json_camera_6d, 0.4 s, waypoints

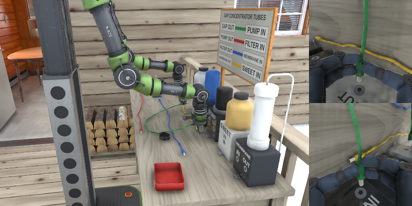R 222 111 1260, 2 41 91, -19 -89 41, 4, tips 0 -10 126, 12 10 131, -12 11 131. L 183 9 1528, 19 95 -24, -1 25 97, 3, tips 0 10 126, 12 -10 131, -12 -11 131. Base. Camera 621, -2 -93 -36
{"right": {"position": [0.222, 0.111, 1.260], "rotation": [-0.981, 0.183, -0.057, -0.191, -0.892, 0.409], "gripper": 0.004, "thumb": [0.000, -0.010, 0.126], "index": [0.012, 0.010, 0.131], "middle": [-0.012, 0.011, 0.131]}, "left": {"position": [0.183, 0.009, 1.528], "rotation": [-0.982, 0.178, -0.060, -0.015, 0.246, 0.969], "gripper": 0.003, "thumb": [0.000, 0.010, 0.126], "index": [0.012, -0.010, 0.131], "middle": [-0.012, -0.011, 0.131]}, "base": [0.000, 0.000, 0.000]}

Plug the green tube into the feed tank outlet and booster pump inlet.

{"right": {"position": [0.244, 0.111, 1.264], "rotation": [-0.987, 0.118, -0.112, -0.154, -0.898, 0.413], "gripper": 0.000, "thumb": [0.000, 0.010, 0.111], "index": [0.012, -0.010, 0.116], "middle": [-0.012, -0.011, 0.114]}, "left": {"position": [0.207, 0.007, 1.530], "rotation": [-0.990, 0.133, -0.037, -0.002, 0.253, 0.968], "gripper": 0.000, "thumb": [0.000, -0.009, 0.111], "index": [0.012, 0.009, 0.117], "middle": [-0.012, 0.010, 0.116]}, "base": [0.000, 0.000, 0.000]}
